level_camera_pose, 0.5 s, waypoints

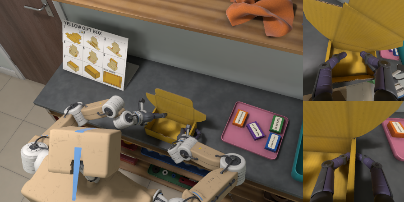R 52 1366 734, 34 56 76, 91 0 -42, 5, tips 0 -12 145, 0 9 145. L -101 1272 774, 61 65 46, 79 -50 -35, 34, tips 0 25 146, 0 -26 147. Base. Camera 1397, -9 83 56, 99 11 0
R513841434534556576591500458005t500500500i500500500 L475818444561565546579450465034t500500500i500500500 B500500500

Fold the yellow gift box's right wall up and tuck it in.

R512841433534555576591500459000t500504498i500495498 L474818443561565546579451465034 B515497500
